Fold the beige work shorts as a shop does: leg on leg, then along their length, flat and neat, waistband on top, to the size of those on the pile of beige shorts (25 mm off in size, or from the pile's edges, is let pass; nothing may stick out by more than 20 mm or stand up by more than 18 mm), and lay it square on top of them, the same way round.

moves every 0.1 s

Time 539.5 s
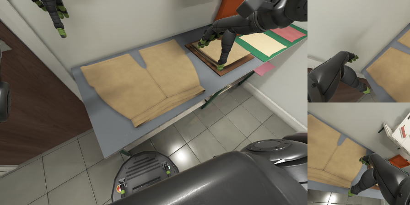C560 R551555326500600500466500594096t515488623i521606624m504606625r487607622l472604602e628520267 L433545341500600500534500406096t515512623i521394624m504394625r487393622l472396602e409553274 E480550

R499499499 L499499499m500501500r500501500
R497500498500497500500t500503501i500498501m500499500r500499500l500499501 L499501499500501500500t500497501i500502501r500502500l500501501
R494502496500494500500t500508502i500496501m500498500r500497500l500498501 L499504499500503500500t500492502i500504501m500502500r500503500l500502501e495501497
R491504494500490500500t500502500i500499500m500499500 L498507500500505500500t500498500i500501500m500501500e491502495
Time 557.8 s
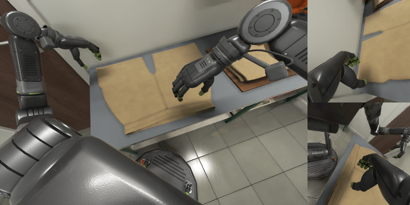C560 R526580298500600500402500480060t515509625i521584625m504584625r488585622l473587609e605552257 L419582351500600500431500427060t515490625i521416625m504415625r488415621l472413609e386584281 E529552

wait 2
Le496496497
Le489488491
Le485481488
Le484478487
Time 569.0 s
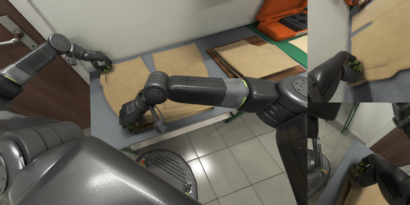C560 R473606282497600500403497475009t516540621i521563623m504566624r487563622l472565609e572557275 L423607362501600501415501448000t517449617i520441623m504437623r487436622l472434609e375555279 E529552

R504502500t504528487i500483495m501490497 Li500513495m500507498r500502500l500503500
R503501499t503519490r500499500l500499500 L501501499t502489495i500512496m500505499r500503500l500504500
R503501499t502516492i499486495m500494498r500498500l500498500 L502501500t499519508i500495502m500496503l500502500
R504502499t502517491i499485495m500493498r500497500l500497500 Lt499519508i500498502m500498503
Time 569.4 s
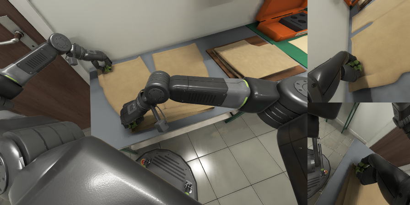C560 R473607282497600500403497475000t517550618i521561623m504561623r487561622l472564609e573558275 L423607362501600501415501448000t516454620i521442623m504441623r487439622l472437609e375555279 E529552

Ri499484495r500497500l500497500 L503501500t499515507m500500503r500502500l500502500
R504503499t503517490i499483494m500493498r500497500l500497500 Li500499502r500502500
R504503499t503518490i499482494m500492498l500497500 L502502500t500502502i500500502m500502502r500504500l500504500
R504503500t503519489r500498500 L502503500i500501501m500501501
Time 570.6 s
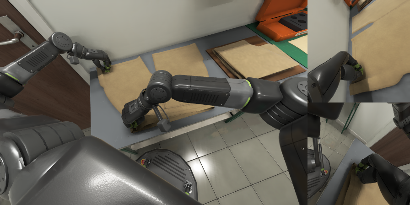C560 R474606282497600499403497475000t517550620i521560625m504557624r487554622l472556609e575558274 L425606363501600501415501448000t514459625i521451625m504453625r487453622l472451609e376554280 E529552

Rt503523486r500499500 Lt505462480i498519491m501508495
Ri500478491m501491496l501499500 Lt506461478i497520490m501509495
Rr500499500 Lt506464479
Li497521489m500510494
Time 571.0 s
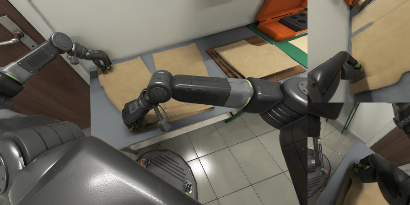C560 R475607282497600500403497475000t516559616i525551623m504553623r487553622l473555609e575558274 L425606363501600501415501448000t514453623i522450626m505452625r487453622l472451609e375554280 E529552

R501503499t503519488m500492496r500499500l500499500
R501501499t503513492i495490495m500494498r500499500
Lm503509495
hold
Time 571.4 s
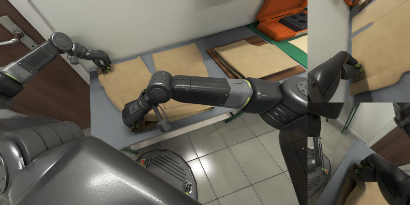C560 R475607282497600500403497475000t513561615i521549622m503552622r487552622l473554609e574558274 L425606363501600501415501448000t513451622i521451625m502453624r487453622l472451609e375554280 E529552

Ri499489495
hold
hold
Rr500499500l500499500
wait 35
R501498499 L499498499
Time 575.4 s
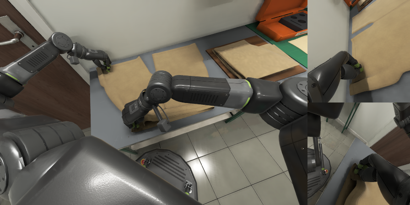C560 R475607282497600500403497475000t515562614i523548622m504552622r487551622l472553609e574558274 L425606363501600501415501448000t513451622i521451625m502453624r487453622l472451609e375554280 E529552

R501494499 L499495499
R501491499500500499500 L500492499
R501489499 L501488499
R500488499500500499500 L501487499
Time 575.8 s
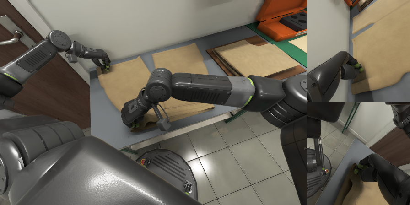C560 R475604282498600499403498475000t515562614i523548622m504552623r487551622l472553609e574556274 L425604363501600501415501448000t513451622i521451625m502453624r487453622l472451609e375554280 E529552

R500488499500500499500 L501487499
R500489499t500480510i498507504m500502503r500497500l500498500 L501489499499500501500
R500493499501500499500t500483510i498504504m500499503r500496500l500496500 Lt502505502i499500500m502497501r500496500l500496500
Ri498502503m500498502l500496500 L500497499t502506501i500499500m501497501
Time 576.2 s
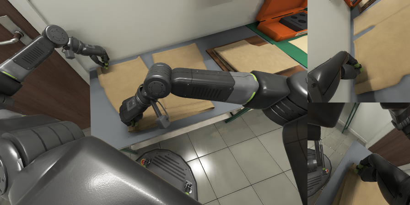C560 R475600282500600500403500475000t514559617i522552625m503551625r487549622l472552609e574554275 L425600363500600500415500448000t513452623i522449626m502452625r487452622l472450609e376554280 E529552

Rt501488506i499499500m501499500r500502500l500501500
Rt503498501i498492497m501496498 Lt500500499i500503499m500499500
Rt501490503i499497499m501498499 Li500503499
Rt500488503i500498500
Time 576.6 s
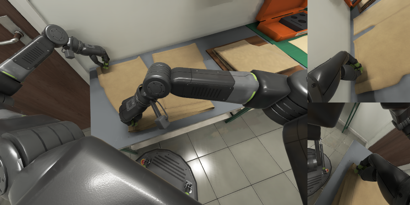C560 R475600282500600500403500475000t514559618i522552626m503551626r487551622l472552609e574553275 L425600363500600500415500448000t514455623i522448626m503451625r487449622l472447609e376554280 E529552

R500499499t500487504i501499501m500500499r500501500l500501500 Lt500501500i500502500m499498501l500499500
R499498499t499485504i501501500m500501500l500502500 L500498498t500503500i501500500m499497501r500499500
R499498498t499479505i502506502m499508501r500507500l500505500 L499498498t500510500i501494500m499492501r500494500l500494500
R498498498t498478504i501504501m499509502r500505500l500508500 L498498498500501500500t500511501m499492501
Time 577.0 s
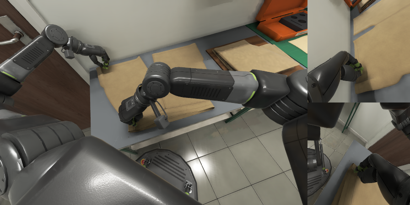C560 R475600282500600500403500475000t514554617i524552626m503549624r487553622l472555609e573553275 L424600362500600500415500448000t514458623i523447626m502447626r487447622l472445609e376554280 E529552

R498499498i501508502r500506500l500506500 Lt500508501i500493500m500494500r500494500l500494500
R498499498t498478505i502512503m500507502r500505500l500506500 L498498498500501500500t500506501i499494500m501495500r500494500l500495500
R498499498t500490502i500508502m501506500r500505500l500504500 L498498498500501500500t500505501i499494500m501494500r500493500l500493500
R498498498t501494501i499506500m501506499r500506500l500505500 L497498498t501505500i499495500
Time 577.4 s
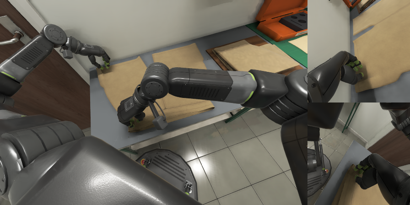C560 R474600282500600500403500475013t512532621i525561628m503559626r487560622l472563609e573553275 L423600362500600500414500449014t514468624i522439626m503439626r487439622l472437609e375554280 E529552

R497498498t501496501i499505499m501506499l500504500 L497498498500501500500t501504500i499496500m501495500r500495500l500495500
R497498498t501495502i499508500m500506500r500505500l500505500 L497498498t501504500i499497499m501496499r500496500l500496500
R497498498i498504498 L498498498501501500500t501504500i499496499m501496499r500496500l500496500
R497498498t501496501i498503498m500504500r500505500l500504500 L497498498501502500500t500504501i499496500m500496500r500496500l500496500
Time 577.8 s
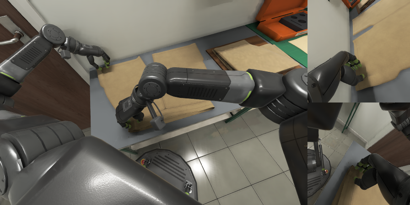C560 R472599281500600500403500475025t513527623i523568628m504566626r487566622l472568609e571553276 L422600362500600500413500450024t515473624i521434625m504434625r487433622l472431609e375554279 E529552

R497498498t501496501i499503499m500504500r500505500l500505500 L497498498t500505500i500495500m500495500r500495500l500495500
R497498498t501496501i500505500m500505500r500505500l500505500 L497498498i500495500m500495500r500495500
R497498498t501496501i499504499m500505500r500505500l500505500 L498498498500501500500t500505500i500495500m500495500r500495500l500495500
R497498498t501496501i499505499m500505500r500505500l500504500 L497497497i500496500m500496500r500496500
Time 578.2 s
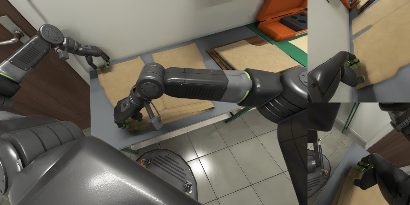C560 R471599281500600500403500475034t514522624i522572626m504572626r487572622l472574609e570552276 L421600361500600500412500452035t515478624i521428625m504428625r487427622l472426609e375555279 E529552

R497498498t501496500l500504500 L497497497500501500500t500505500i500496500m500495500r500495500l501495500
R497498498i500504500m500504500r500503500l500504500 L497498498500501501500i500496500m500496500l500495500
R497498498t500496500i500503500m500504500r500503500l500504500 L498498498500502501500t500505500i500496500m500496500r500496500l500495500
R497498498i500504500m500504500r500504500l500505500 L498498498i500496500m500496500r500496500l500497500
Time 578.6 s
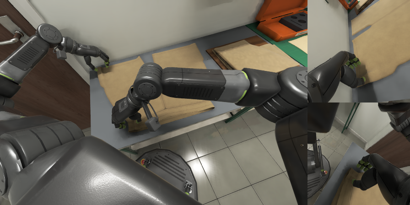C560 R470599281500600500403500475044t515518624i521576625m504577626r487577622l472579609e569552276 L420599361500600500412500453045t515483624i521423625m504423625r487422622l472420609e375555279 E529552

R498498498t500495500i500504500m500504500r500504500l500504500 L497498498500501500500t500505500i500496500m500496500r500496500l500496500
R498498498i500504500m500504500r500504500l500506500 L497498498i500496500m500496500r500496500l500493500
R498498498t500495500i500504500m500504500r500504500l500503500 L498498498500501500500t501505500i500496500m500496500r500496500l500496500
R498498498m500504500r500504500l501505500 L498498498t501504500m500496500l501497500
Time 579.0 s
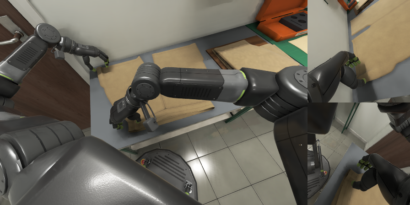C560 R468598280500600500403500475053t515513624i521581625m504582626r487582622l472585609e568552277 L418599361500600500411500455055t515488624i521418625m504418625r487417622l472413609e375555278 E529552

R498499498t500495500i500504500m500504500r501504500l501502500 L498499498500501500500t500505500i500496500m500496500r500496500l501498500
R498499499t500491500i500509500m500508500r501509500l501504499 Lt500509500i500491500m500492500r500491500l501496499
R499499499t500490500i500510500m500509500r500510500l500507498 Lt500509500i500491500m500492500r500491500l500495498
Rl500506498 L500498499l499494498
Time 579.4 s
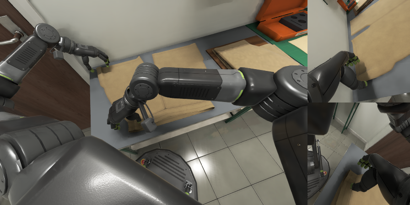C560 R468598280500600500403500475071t515504625i521590626m503590626r488591622l473591609e567552277 L418599360500600500411500455072t515497624i521409625m504410625r487409622l473410608e375555278 E529552

Rl500504499 Lm500497500l500497499
Li500499500l500499500
Ll500499500
hold
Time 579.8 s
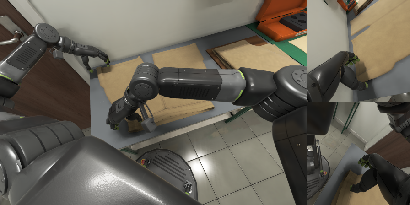C560 R468598280500600500403500475077t515501625i521593625m503593626r487594622l473593608e567552277 L418599360500600500411500455078t515499624i521407625m504407625r487407622l472405607e375555278 E529552

R501502499 L501501499
R502505500 L501504499
R502507500 L501506499
R502508500 L501506499
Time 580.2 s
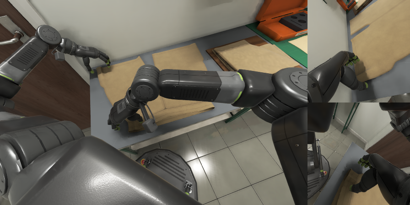C560 R468600280500600500403500475077t515501625i521593625m503593626r487594622l473593608e567553277 L418601360500600500410500455078t515500624i521407625m504407625r487407622l472406607e375556278 E529552

R503509500 L501506499
R503508501 L501506499
R502507500 L501506499
R501506500 L501504499
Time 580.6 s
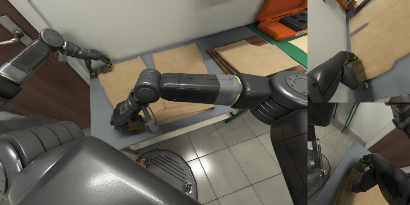C560 R469604281500600500403500475077t515501625i521593625m503593626r487594622l473593608e568555276 L418604361500600500411500455078t515500624i521407625m504407625r487407622l472406607e375556278 E529552

R501503499 L501502499
hold
hold
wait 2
R501501499 L500500498
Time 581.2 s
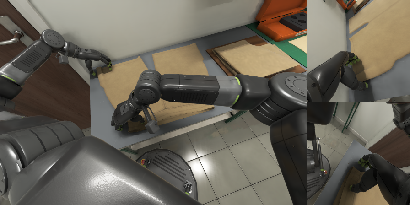C560 R469605281500600500403500475077t515501625i521593625m503593626r487594622l473593608e568556276 L418605361500600500411500455078t515500624i521407625m504407625r487407622l472406607e375556278 E529552

R501502499 L500501498
R500503499 L501502499
R500502499 L501502499
R500502499 L501502499
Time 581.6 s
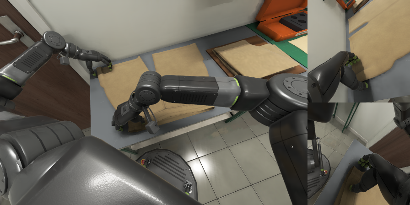C560 R469606281500600500403500475077t515500625i521593625m503593626r487594622l473593608e568556276 L418606360500600500411500455078t515500624i521407625m504407625r487407622l472406607e375556278 E529552

R501502499 L500502499
R501503499 L500502499
R501503499 L500503499
hold
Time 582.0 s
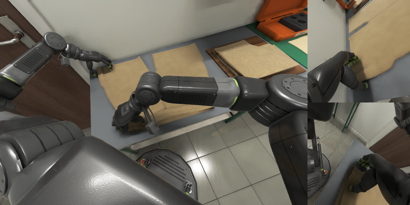C560 R469607281500600500403501475078t514500624i521593625m503593626r487594622l473593608e568557276 L418607361500600501410501455077t515500624i521407625m504407625r487407622l472406607e375556279 E529552

hold
Rm501501500
hold
Rt501501500
Lm500499501
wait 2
Rt501502500r500498500l499499500 Lt500498500i500501500m500500501r501503500l500502501
Rt500507501i500497500m500499500r500494500l500496501 L501502499i500502500m500501501r501501500l500501500
R502502500t500512501i500494501m500497500 L502502500t500497500i500503500m500503500r500503500l500502501
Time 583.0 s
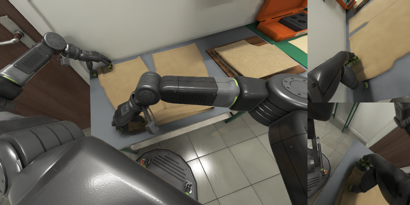C560 R469607281500600501403501476078t515500624i521592625m504593625r487592622l473590609e568557276 L418607361501600501411501455076t515498624i521408625m504408625r488408622l473408608e375556278 E529552

R503502500t501519501i500491501m500495500r500496500 Lt500494500i500504500m500502500r500505500l500504501
R503502500t501518500m500495500r500498500 L502503500t500497500m500502500r500502500l500501500
R502502499t501521499i500493500m500495500r500498500l499502499 L502502500t500495500i500503500m500502500r500505500l500504500
R502502499t501516499i500495499m500496500r500497500l499501499 Lt500488500i500508500m500504500r500505500l500504500
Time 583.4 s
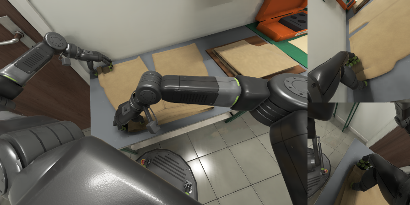C560 R470606281501600501403501476061t515510625i521584626m504588625r487587622l474586610e568556276 L419607361501600501410501455068t515494624i521411625m504411625r488412622l473412609e375556279 E529552

R502502500t501517498i500493499m500494499r500494500l499498499 L502502500t501480499i500511500m500506500r500506500
R502502500t500495500i500503499m500498500r500499500l500498500 Lt501480498i499513500m500508500r500505500l500503500
R502502499t500492500i500505500l500500499 L501503499t501488498i499512499m500508500r500506500l500505500
R502502499t500491500i500504500m500499500r500500499l499502499 L501503499t500496499m500506500r500506500l500506500
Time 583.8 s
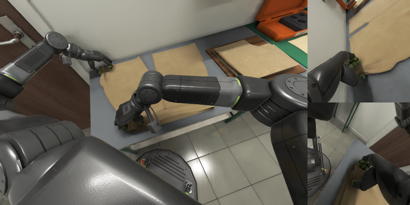C560 R470606281501600500403501475053t515515624i521583625m504584625r487585622l473583610e569557276 L420607362501600501410501455040t516473623i521418625m504418624r488419622l473417609e375555280 E529552

R503502500t500492500m500499500r500499500l499502499 Lt499504501i500505500m500503501r500502500l500502500
R504502500t500497500i500497500m500497500r500497500l499500499 L501502500t499510502i500501501m500501501r500499500l500498500
R505502500t501504500i500498500m500499500r500495500l500496500 L501502500t499513502i500498501m500499501r500496500l500496500
Rt501511500i500495500m500498500r500495500 L502503500t499509500i500499500m500501500r500499500l500499500
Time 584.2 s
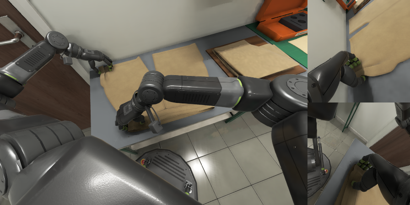C560 R471606282500600501403501475053t514514624i521582625m504582625r487582622l472583609e570557276 L421606362501600501410501455046t515482624i521422625m504420625r488420622l473418609e376555280 E529552

R504502501t502518498i500491499m500496499r500495500l500496500 Lt500504500
R503502501t502521496i500489499m500494499l500497500 L502503500t500499500i501500501m500502501r500502500l500503500
R503502500t502521496i500490499m500494499r500496500l500496500 L502502500t500497500i500500501m500500501r500503500l500503500
Rt501512498m500494500r500494500l500495500 L502502500t501492499i500502500m500500501r500506500l500506500
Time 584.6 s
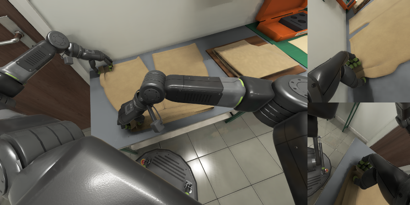C560 R472607282501600501403501475027t516531622i521571625m504576624r487577622l472578609e571557276 L421606363501600501411501455045t515484624i521425625m504423625r488421622l473420609e376555281 E529552

R502501499t500503500r500493500l500494500 L502503499t501484498i500506499m500503500r500507500l500506500
R503501500t500498501i500499500r500494500l500495500 L503503500t501479496i500510498m500505499l500505500
R504502500t500494502i500501501r500498500l500498500 Lt501482496i500510498m500505499r500504500l500504500
Rt499489503i500502501m500500501r500501500l500501500 L502502499t501490498i500509499m500505500r500505500l500505500
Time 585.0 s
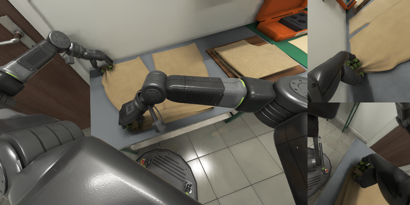C560 R473607282500600500403500475021t516535621i521570625m504573624r487571622l472572609e572558275 L422607363501600501410501455021t516465621i521430624m504428624r488428622l473426609e376554281 E529552

R504503500t499486503i500503501r500502500l500503500 L501502499t500499500i500506500r500505500l500505500
R504503500t499486503r500502500 L501502499t499504502i500502501r500505500l500505500
Rt499484503 L501502499t499506502r500504500l500504500
Rt499484503i500502500 Lt500505502r500503500l500503500
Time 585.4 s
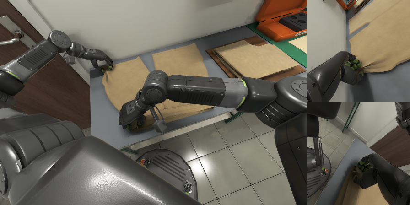C560 R473607282500600500403500475027t515530623i521572626m504573625r487573622l472575609e572558275 L423607363500600501410501455018t515466622i521435625m504430624r488434622l472433609e376554282 E529552

Rt500483502 Lt500504501r500503500l500502500
Rt500483502 Lt500503501i500499500
Rt500483502i500499500 Lt500503501m500501501l500501500
Rt500484502 Lt500503501i500499501
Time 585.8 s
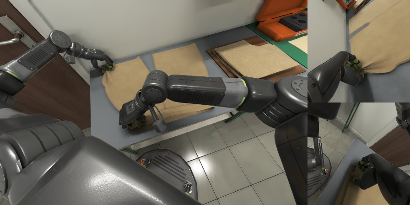C560 R473606282500600500403500475034t515524624i521573625m504573625r487573622l472575609e572557275 L423607363500600501410501455022t515470624i521435624m504431625r488435622l472434609e376554282 E529552

hold
Rt500485501 Lr500502499l500501500
R504505501 Lm500501500r500503499
Ll500501500
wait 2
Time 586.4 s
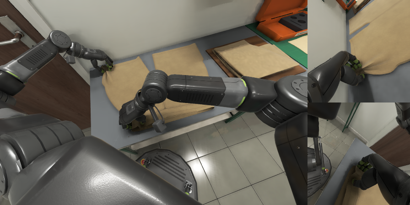C560 R473606282500600500403500475038t515520624i521572625m504573625r487573622l472575609e572557276 L423606363500600501410501455024t515472624i521435625m504432625r488437622l472436609e376554282 E529552

Rt500498500i500498500m500499500r500496500l500496500
R505504501t501508499i500495499m500497499r500493500l500494500 Li500498500r500501500l500499500
R505503501t501517497i500491498m500495499 L500502499t500501500r500498500l500497500
R504502501t502521495i500489497m500494498l500496500 L501502499t500502500i500497500r500495500l500494500
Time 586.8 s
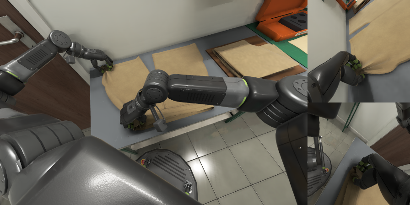C560 R474606282501600500403501475024t515528623i521566624m504569624r487567622l472569609e572557275 L423606363500600501410500455024t515473624i521435625m504432625r487436622l472434609e376554282 E529552

R503501500i500491498m500495499r500497500l500497500 Lt499500500i500498500r500496500l500496500
Rt501513496i500493499m500495499r500496500l500496500 L501501499t500497500r500502500l500502500
R502500499i500494499m500496500r500495500l500496500 L502501499t500492498i500501500m500501500
R503501499t500506499i500494499m500495500l500496500 L502501500t501486496i500505499m500502499
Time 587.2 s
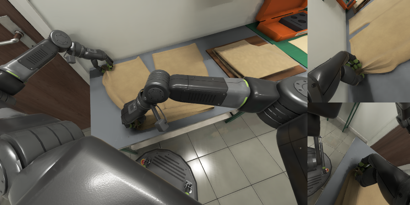C560 R475607282500600500403500475006t516541620i521560623m504564624r487563622l472565609e573558275 L423607363500600500411500455019t515469623i521436624m504433624r487436622l472434609e376553282 E529552

R504501500i499494499r500496499l500496500 Lt502480494i500508498m500504499r500502500
Rt501506498i499493498m500495499r500496499l500496500 L501501499i500507498
R504502500t501507498i499491498m500495499r500496500 L501501499i500507499m500503500l500501500
Rr500496500l501497500 L501501499i500508498m500503499r500502500l500502500
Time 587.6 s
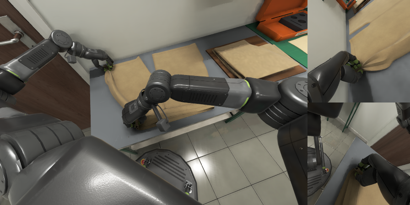C560 R475607283500600500403500475003t516542620i520560624m504561624r487560622l472561609e574558274 L424607364500600500410500455005t516458621i521438624m504436624r487437622l472435609e376553283 E529552

R504501500t501508497m500496499 L501501499t501492497m500504499r500503500l500503500
R504502500i500490497m500495499r501497499l500498500 L502502499t501491497i499508498r500503500
R505502500t501509497r501497499
R505502500i500489497m500495499l500499500 L501502499l500501500
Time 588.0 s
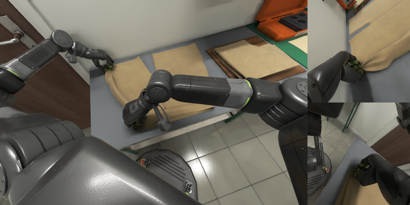C560 R476607283499600500403500475003t516543621i521560625m504560625r488558622l472558609e574558274 L424607364500600500411500455004t516458621i521440624m504438624r487439622l472438609e377553283 E529552

R505502501r500497500l500498500 L501502500t501490496i500508498m500503500r500502499l500502500
R505502501t501510496i500488496m500494498r500496500
R505502501l500498500 L501502500t501489496i500508498m500504500r500502500
Rt501511496 L501501499i500509497r500502500
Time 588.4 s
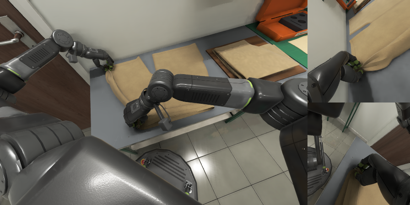C560 R477607283499600500403500475002t516542621i521559625m503559625r487556623l472556609e575558274 L425607364500600500411500455004t516459622i521441624m504439624r487440622l472440609e377552284 E529552

Ri499488496 Lt501488495r500503500l500501500
Lm500504498
Rm501494498r500497499l500499500
Ri499487496 Lt501488495
R503502500 Lm500503499
Rm500494498
Rt501512495
Rr501497499l500499500
Rt501513495i500487495m501494497
hold
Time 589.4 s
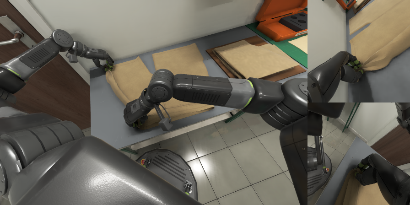C560 R477607283499600500403499475001t516542622i521559626m504559625r488555622l472554609e575558274 L425607364500600500411500455003t516458622i521441624m504439624r487442622l472441609e377552283 E529552

hold
R503502500r500497499
R503501500 L501500499
R504497500 L502494499
R504494500500500499500 L503488500
R504491500m500494498 L505483500
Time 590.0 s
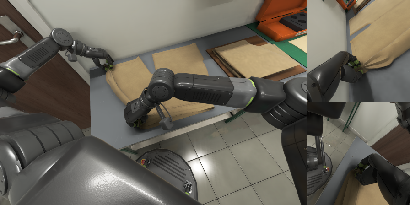C560 R478606283500600500403500475001t516542622i521558625m504558625r487554622l472554609e576557274 L425605364500600500411500455003t516458621i522441624m504440624r487442622l472441609e377552283 E529552

R503490500 L505482500500499500500i499509497
R503490500i499488496 L505482500
R503490500m500495498 L506481501l501501500
R504487500l500499500 L508478501500499500500
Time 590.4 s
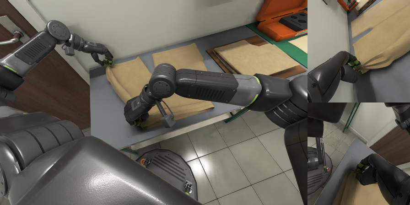C560 R479602283500600500403500475000t516542622i521557625m504557625r487553622l472554609e576556274 L427598365500600500411500455003t516458621i521440624m504440624r487443622l472441609e377552284 E529552

R506485501t501514494i499488496m500495498r500498500 L511474502
R507484501 L513473502500498500500i499510497
R508485501t501515494i499487495 L514472503
R508484501m501494498 L515473503t501488495m500504499
